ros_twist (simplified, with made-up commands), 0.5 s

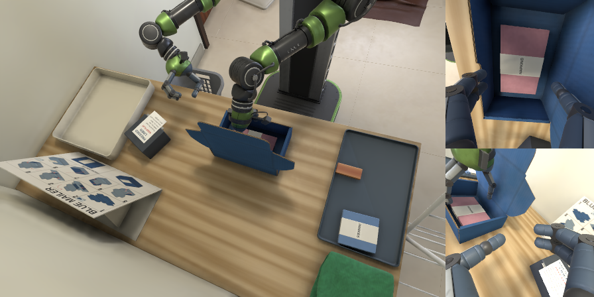R 517 -222 171, 76 58 -31, 64 -55 54, 42, tips 0 -30 129, 12 28 130, -12 29 130. L 532 -9 89, 0 0 -100, 100 7 0, 107, tips 0 63 145, 12 -62 147, -12 -62 146. Base. Camera 856 230 884, -28 -33 -90, -43 88 -19

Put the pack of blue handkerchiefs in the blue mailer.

right_twist: {linear: {x: 0.001, y: 0.000, z: -0.001}, angular: {x: 0.00, y: 0.00, z: 0.00}}
right_gripper: {position: 0.042}
right_thumb: {thumb_x: 0.000, thumb_y: 0.000, thumb_z: 0.000}
right_index: {index_x: 0.000, index_y: 0.000, index_z: 0.000}
right_middle: {middle_x: 0.000, middle_y: 0.000, middle_z: 0.000}
left_twist: {linear: {x: -0.056, y: 0.209, z: 0.045}, angular: {x: 0.08, y: 0.11, z: 0.82}}
left_gripper: {position: 0.110}
left_thumb: {thumb_x: 0.000, thumb_y: -0.002, thumb_z: 0.000}
left_index: {index_x: 0.000, index_y: 0.000, index_z: 0.000}
left_middle: {middle_x: 0.000, middle_y: 0.000, middle_z: 0.000}
cmd_vel: {linear: {x: 0.000, y: 0.000}, angular: {z: 0.000}}
